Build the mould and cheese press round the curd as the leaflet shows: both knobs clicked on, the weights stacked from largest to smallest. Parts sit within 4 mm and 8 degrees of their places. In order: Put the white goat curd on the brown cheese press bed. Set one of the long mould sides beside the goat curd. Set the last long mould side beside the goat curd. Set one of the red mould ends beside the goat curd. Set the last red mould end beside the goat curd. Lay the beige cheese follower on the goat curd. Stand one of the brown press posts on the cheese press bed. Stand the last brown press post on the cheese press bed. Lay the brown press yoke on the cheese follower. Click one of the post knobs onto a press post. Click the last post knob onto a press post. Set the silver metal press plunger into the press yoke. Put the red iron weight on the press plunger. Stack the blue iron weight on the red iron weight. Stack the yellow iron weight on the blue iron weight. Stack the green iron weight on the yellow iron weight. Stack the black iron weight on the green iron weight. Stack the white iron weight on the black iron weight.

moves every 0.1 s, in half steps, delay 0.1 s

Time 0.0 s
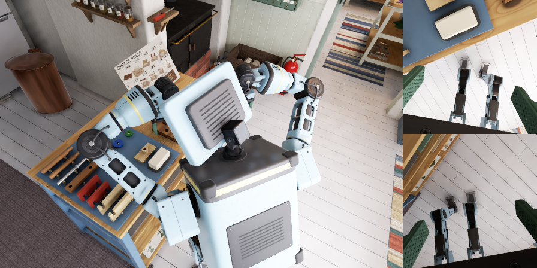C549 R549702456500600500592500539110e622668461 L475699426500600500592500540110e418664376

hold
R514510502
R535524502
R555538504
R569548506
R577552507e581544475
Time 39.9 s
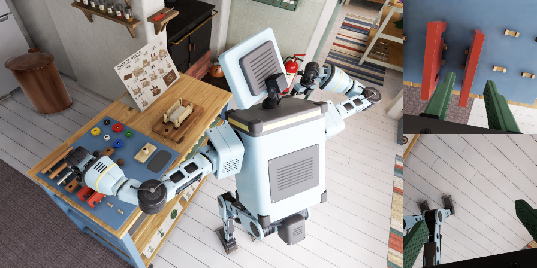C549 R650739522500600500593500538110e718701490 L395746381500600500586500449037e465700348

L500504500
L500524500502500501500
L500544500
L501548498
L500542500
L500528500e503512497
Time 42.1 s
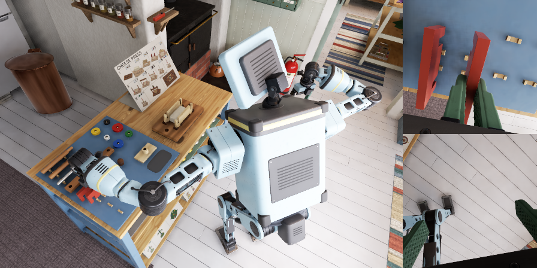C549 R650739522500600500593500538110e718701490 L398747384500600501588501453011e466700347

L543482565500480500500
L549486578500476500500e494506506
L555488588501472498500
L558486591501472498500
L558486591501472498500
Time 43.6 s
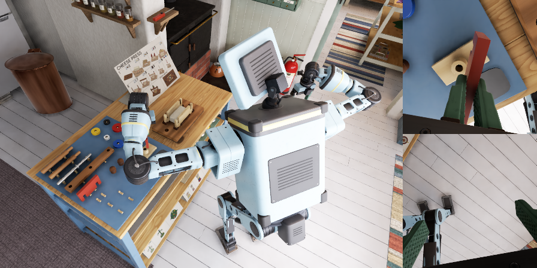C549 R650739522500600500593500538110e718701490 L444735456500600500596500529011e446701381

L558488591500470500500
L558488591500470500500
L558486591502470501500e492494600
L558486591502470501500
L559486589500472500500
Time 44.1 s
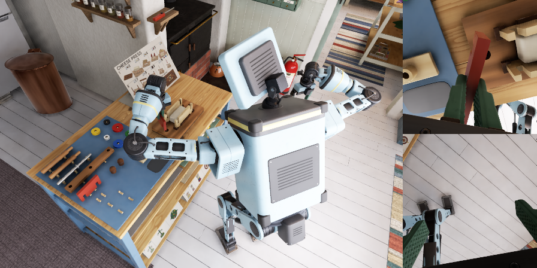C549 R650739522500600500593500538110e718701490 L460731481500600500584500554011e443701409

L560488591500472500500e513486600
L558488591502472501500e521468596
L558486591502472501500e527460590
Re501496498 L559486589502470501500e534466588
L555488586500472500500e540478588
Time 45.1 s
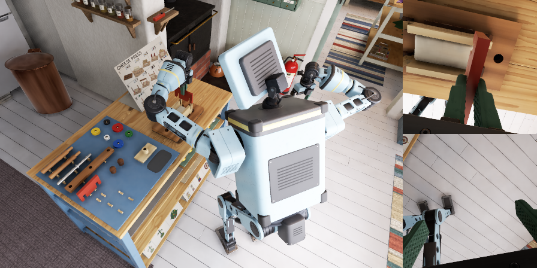C549 R650739522500600500593500538110e718701490 L486729521499600500552501585011e458692451

L503524505500498500500
L500514500
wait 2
L500500500
L500502500
L498510499
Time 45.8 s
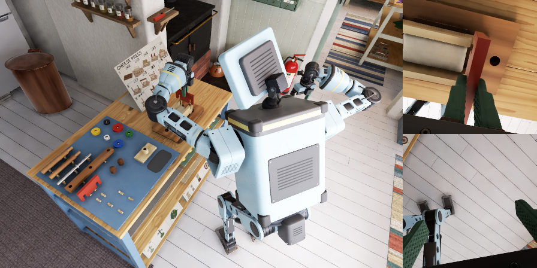C549 R650739522500600500593500538110e718701490 L487733522500600500551501586011e458694452

L498518499500502500500
L498522499
L500524500
L500530500
L500534500
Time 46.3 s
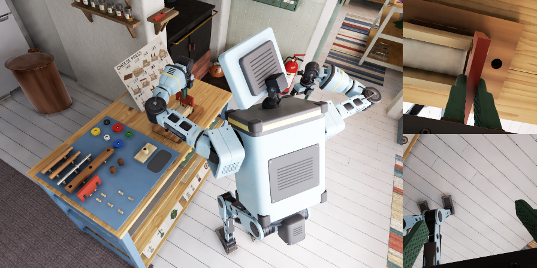C549 R650739522500600500593500538110e718701490 L487738522500600500552501585011e457697451

L500530500
L500524500
L501526498
L501532498
L500534500
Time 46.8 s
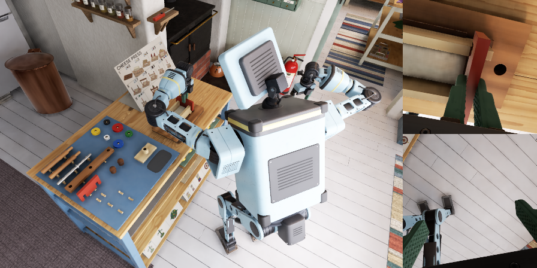C549 R650739522500600500593500538110e718701490 L487747522500600500552501585011e457701450

L500532500
L500520500
L500506500
hold
hold
L500500500500500500514
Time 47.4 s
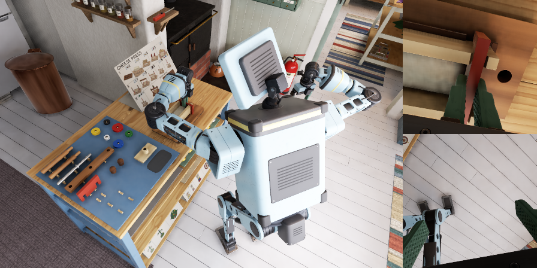C549 R650739522500600500593500538110e718701490 L487752522499600500552500585011e456704450

hold
hold
hold
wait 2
L500474500e501482502
L500450500e502468501
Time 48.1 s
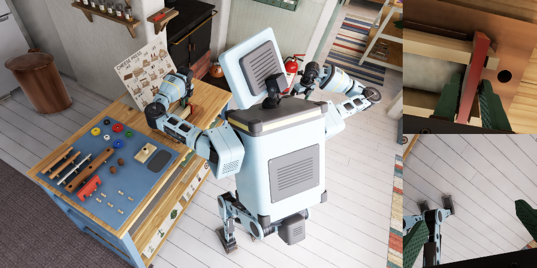C549 R650739522500600500593500538110e718701490 L487752522500600500552501585025e456702450

L501438498
L495442494500502500500
L485460481498508499500
L473474467500512500500
L459490448500516500500
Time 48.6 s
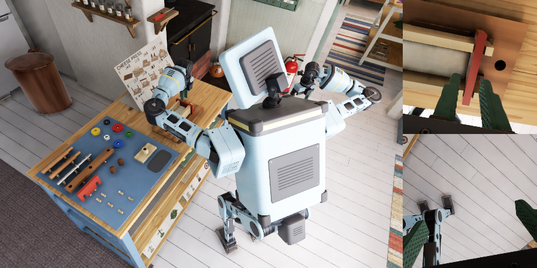C549 R650739522500600500593500538110e718701490 L484738519499600500555501583025e455696447

L449498434500522500503
L441504426498526499500
L439504421498526499500
L435504417500526500500
L436504416500528500500
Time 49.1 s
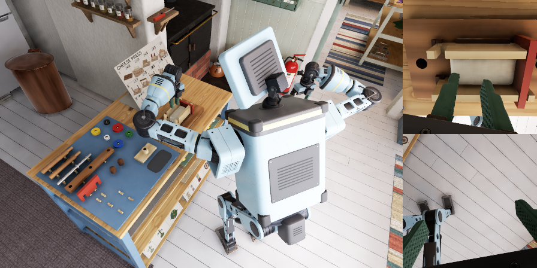C549 R650739522500600500593500538110e718701490 L469738500500600500572500569028e445699424

L436504416498528499500
L435504417498528499503
L435502417500528500500
L435504417500528500500
L435504417498528499500
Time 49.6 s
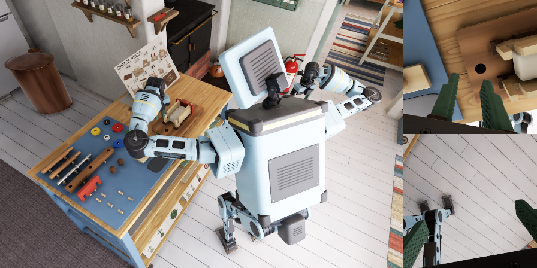C549 R650739522500600500593500538110e718701490 L451738477500600501588500547028e443701398

L435504417498528499500
L435504417500528500500
L435504417500528500500
L434502415499528502500e521504431
L434504415499528502500e519508437
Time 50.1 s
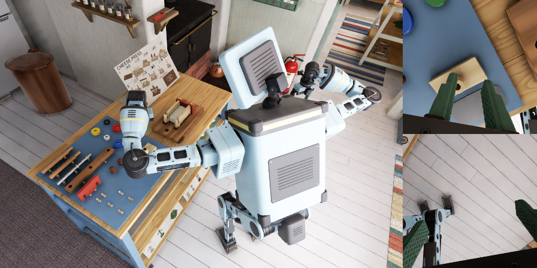C549 R650739522500600500593500538110e718701490 L434740454500600501597499522031e448702377

L435504417500528500503e519506443
L435502417500528500500e519506451
L435504417500528500500
L435506417498528499500
L435504417498530501500
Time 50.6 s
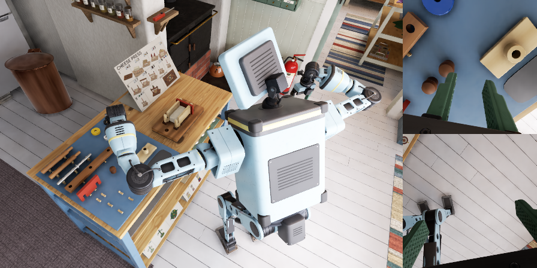C549 R650739522500600500593500538110e718701490 L416741431501600501600499496034e453703364

L436504416499530502500
L435502417500528500503
L435502417500528500500e508502488
L435504417499528502500e504502493
L437504420499526502500e500502500
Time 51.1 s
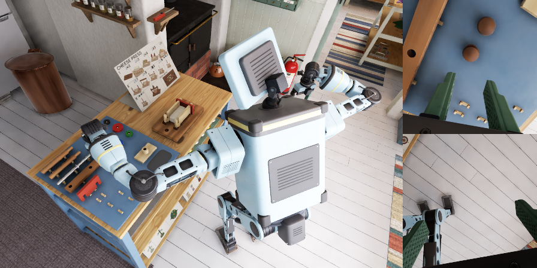C549 R650739522500600500593500538110e718701490 L398742408501600501595499469037e456703359

L444504429499524502500
L452504439499522502500
L459504450499518502500
L469508463498514501500
L481512480498508501500
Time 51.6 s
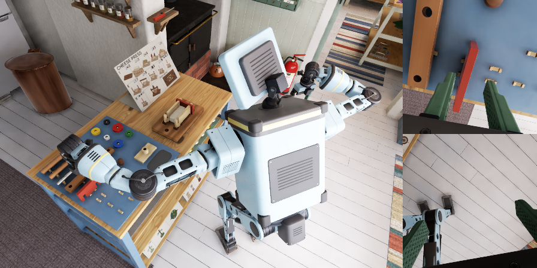C549 R650739522500600500593500538110e718701490 L384743390500600501587500451037e455702362

L490516491500504500500
L497512497
hold
L500500500
hold
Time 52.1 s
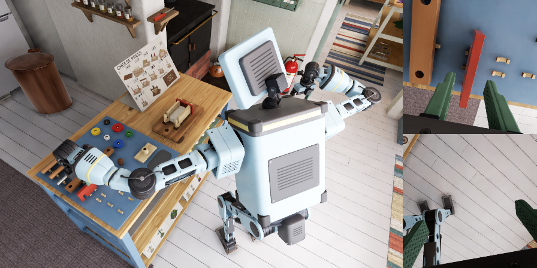C549 R650739522500600500593500538110e718701490 L382745388500600500586500448037e455702362

L500504500
L500524500
L501542498500498500500
L501548498
L500542500
L500526500
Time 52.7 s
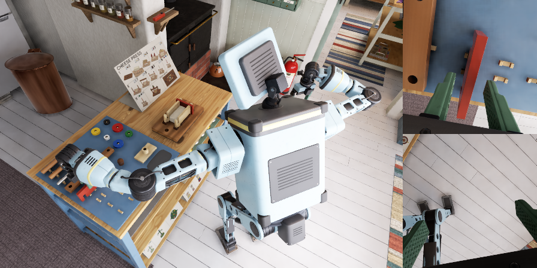C549 R650739522500600500593500538110e718701490 L382754388500600500586500449037e455703361

L500512500
hold
hold
L499500502500500500463
hold
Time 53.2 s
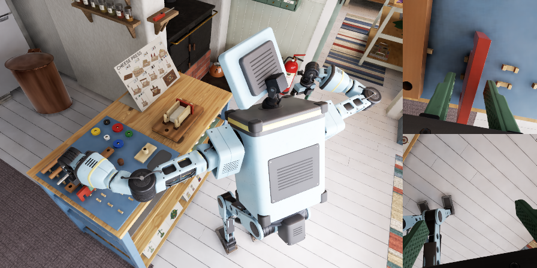C549 R650739522500600500593500538110e718701490 L382757388500600500586500449036e455703361

L500500500
hold
L500496500
L502478501
L503458503500498500500
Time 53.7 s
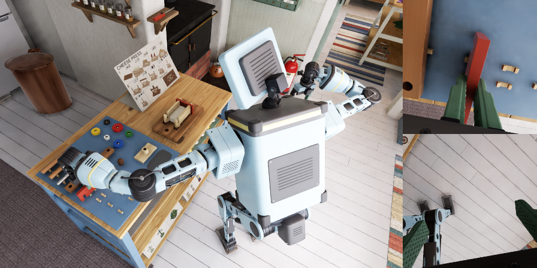C549 R650739522500600500593500538110e718701490 L382756388500600500586500449011e455703361

L511450512500494500500e501502498
L522452525500490500500
L533466542500484500500
L542480553498478499500
L553488564500472500500
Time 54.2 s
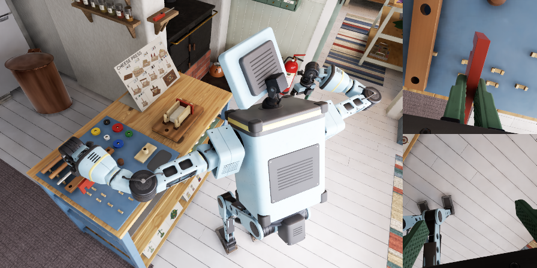C549 R650739522500600500593500538110e718701490 L388745395500600500591500458011e456703359

L561490573501468498500
L564488578501468498500
L563488580501468498500e493506510
L565488581502466499500e492508512
L565488581502466501500
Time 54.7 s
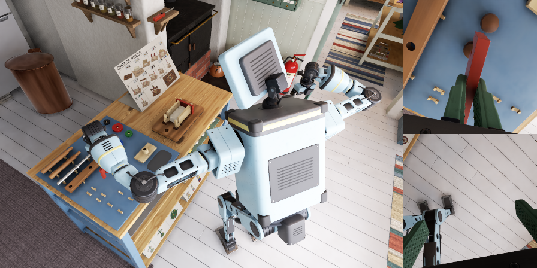C549 R650739522500600500593500538110e718701490 L405742415500600500599500487011e456704360

L566488579500466500500
L566488579501466498500
L565488581501468498500
L563488580501468498500
L564488578501466498500
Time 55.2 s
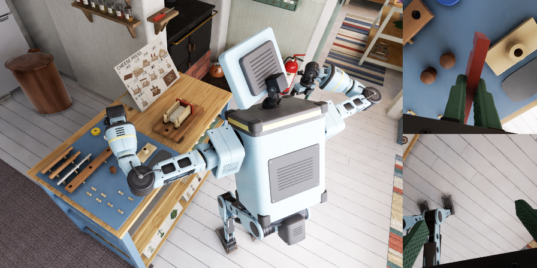C549 R650739522500600500593500538110e718701490 L423738437500600500598500518011e451702369

L564488578500466500500
L566488579500466500500
L564488578500466500500
L564488578500466500500
L564488578502466499500
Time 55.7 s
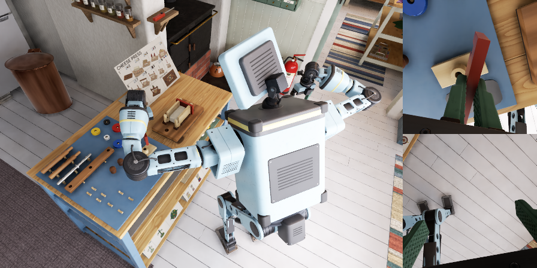C549 R650739522500600500593500538110e718701490 L441735459500600499587501549011e445701386

Re499500502 L566488579502466499500e489488578
L564488578500466500500e491484583
L562486578500468500500e496486587
L561490575500470500500e500490584
L555490567500472500500e504490575
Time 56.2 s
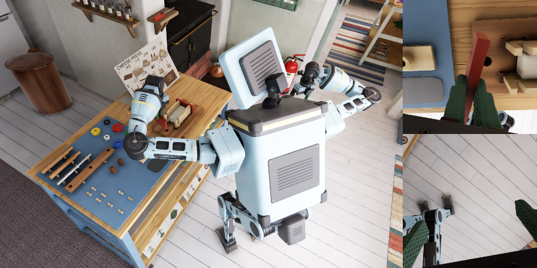C549 R650739522500600500593500538110e718701490 L458732480500600499568501573011e443698409

L548492556502474501500e507490565
L538496545502480501500e508494550
L529500534500486500500e505496539
L516508522500492500500e504500522
L507514511500496500500e501500509
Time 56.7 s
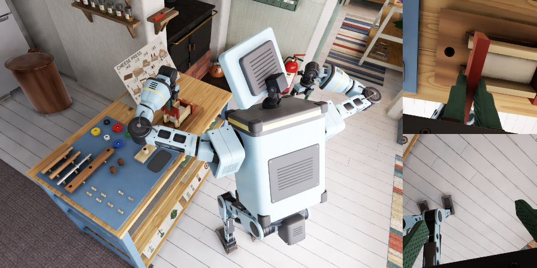C549 R650739522500600500593500538110e718701490 L469731493500600499553501585011e445696422

L501512502e500504500
hold
hold
hold
L501510498501498498500
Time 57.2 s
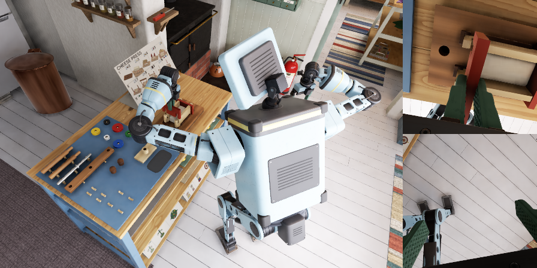C549 R650739522500600500593500538110e718701490 L470733494500600499552501585011e445697423

L501522498
L501530498
L500536500
L500536500
L500536500
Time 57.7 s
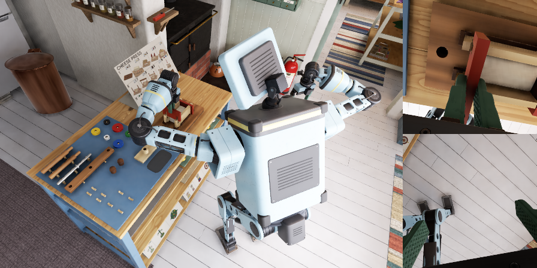C549 R650739522500600500593500538110e718701490 L470740493501600499551500586011e445700421

L500532500
L500532500
L500536500
L500540500
L500526500
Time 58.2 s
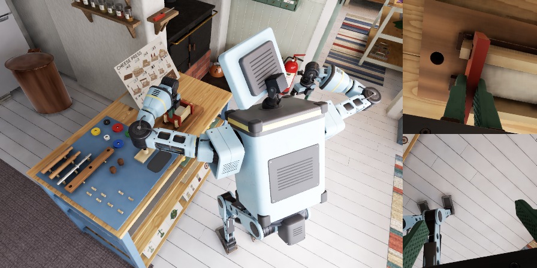C549 R650739522500600500593500538110e718701490 L470750493501600499551500586011e444704420

hold
hold
L500502500500500500514
hold
hold
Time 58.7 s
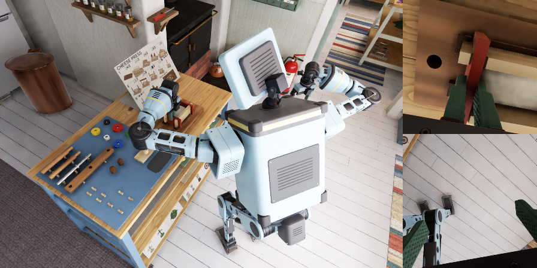C549 R650739522500600500593500538110e718701490 L470752493501600500551500586023e444704420

hold
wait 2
L500476500
L500450500e500476500
L498440499
L497446495500502500503
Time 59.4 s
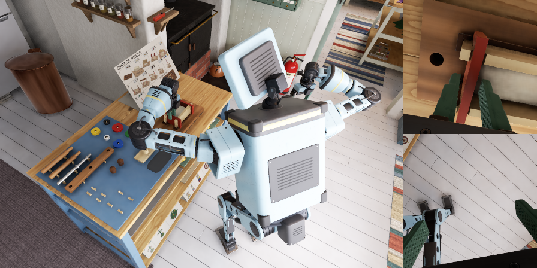C549 R650739522500600500593500538110e718701490 L470745493500600500551500586025e444701420

L489464482500506500500
L478480468500510500504
L470498453501516498500
L462512440500522500505
L453518429500526500500
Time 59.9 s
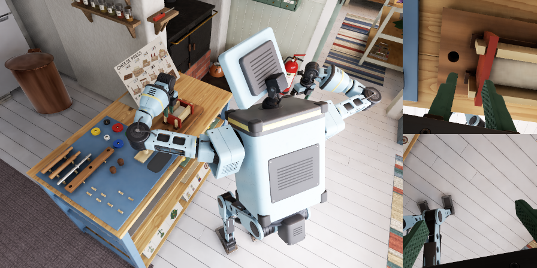C549 R650739522500600500593500538110e718701490 L464739485501600500560499580037e443700409

L449520422500528500505
L446522417500528500500
L446522417500530500506
L447520419498530499500
L449520422499528502504
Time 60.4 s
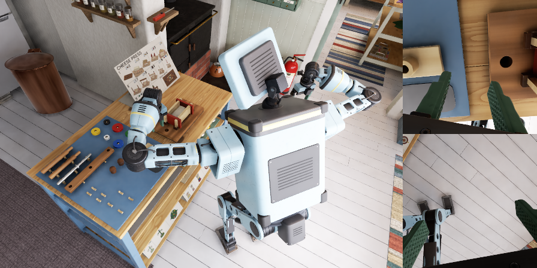C549 R650739522500600500593500538110e718701490 L450745463501600501579499561048e445702384

L453518429499524502500
L459516437500522500500
L467516450500518500500
L476516463500512500500e512504468
L487518479498508499500e507506483
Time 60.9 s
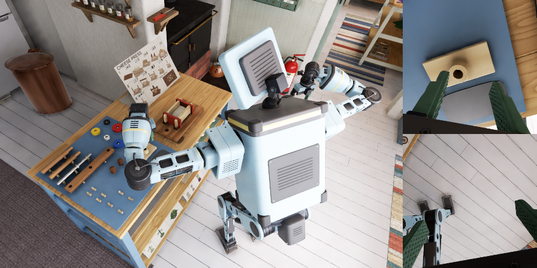C549 R650739522500600500593500538110e718701490 L439750446501600501590499544052e451702369

L494518492500504500503e502506492
L499512498e501504496
hold
L500500500
hold
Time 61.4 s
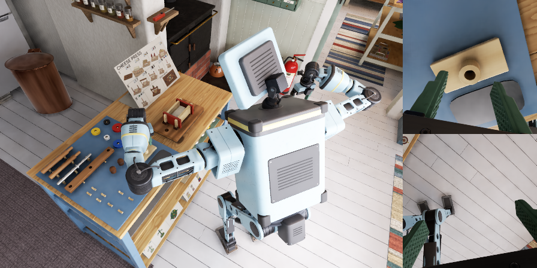C549 R650739522500600500593500538110e718701490 L438753444501600501591499541055e451703368

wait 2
L500524500499500502500
L502546501
L500550500498500501500
L500542500
L500528500
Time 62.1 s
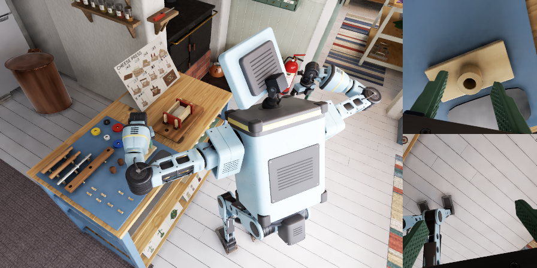C549 R650739522500600500593500538110e718701490 L438761444500600500591500541055e451703368

L500512500
hold
hold
L500500500500500500466
hold
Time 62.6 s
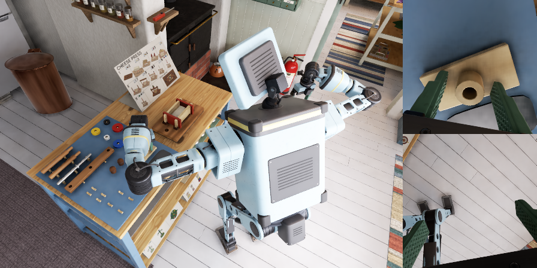C549 R650739522500600500593500538110e718701490 L438764444500600500591500541052e451703368

hold
hold
L500496500
L500478500
L501456502
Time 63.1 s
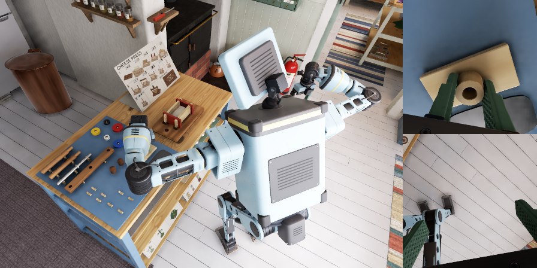C549 R650739522500600500593500538110e718701490 L438763444500600499591500541031e451703368

L504432507
L510416516
L520416531
L530424547
L540442562
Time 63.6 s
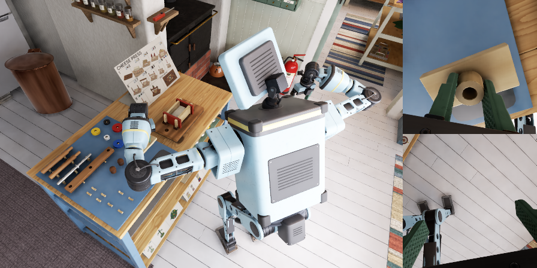C549 R650739522500600500593500538110e718701490 L441743450500600500591500541031e448702375

L546460575
L551480580
L554494583
Re500500500 L553500585e490490587
L553500585
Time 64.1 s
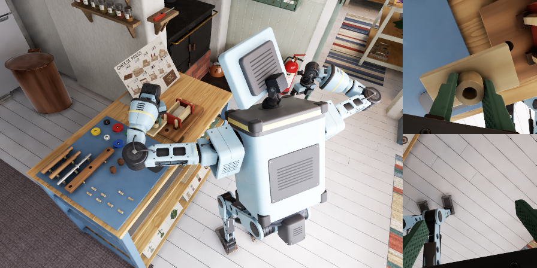C549 R650739522500600500593500538110e718701490 L454736471500600499591501541031e443701399

L553498585
L554502583
L552502583502500499500
L549500578
L545500570
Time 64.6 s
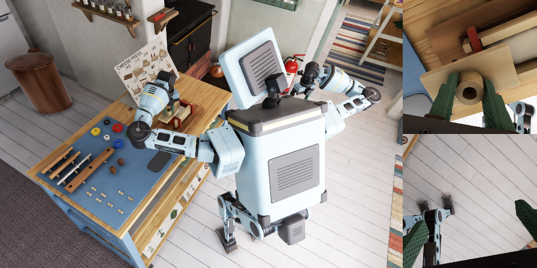C549 R650739522500600500593500538110e718701490 L469736493500600499591500541031e445699424

L540500560e520492565
L530504547e517492547
L522508536
L512514522
L505516510
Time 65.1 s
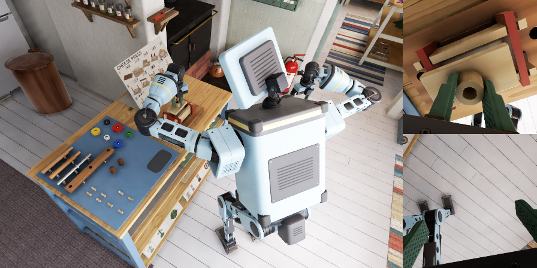C549 R650739522500600500593500538110e718701490 L478738507500600500591500541031e449699437

hold
hold
L500500500
hold
L500502500
L500508500
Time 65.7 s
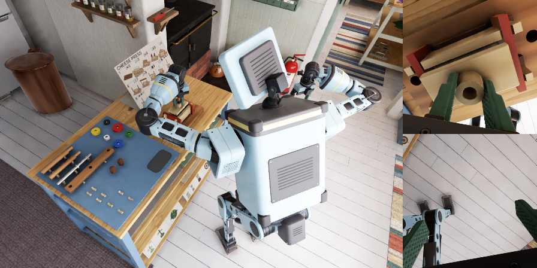C549 R650739522500600500593500538110e718701490 L478740508500600500591500541031e449700437

L500518500
L500524500
L500524500
L501528498
L500530500
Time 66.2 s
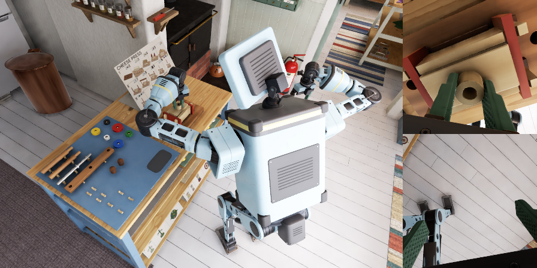C549 R650739522500600500593500538110e718701490 L478745508500600500591500541031e449702436

L500520500
hold
hold
L500500500500500500514
hold
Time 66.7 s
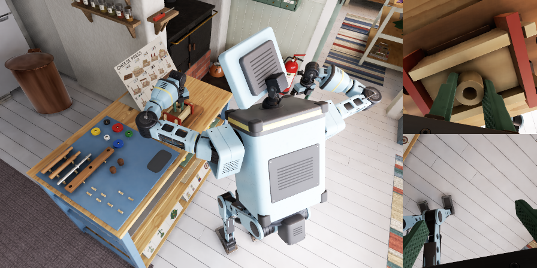C549 R650739522500600500593500538110e718701490 L478748508500600500591500541031e449703436

hold
hold
L500496500
L500476500
L500454500
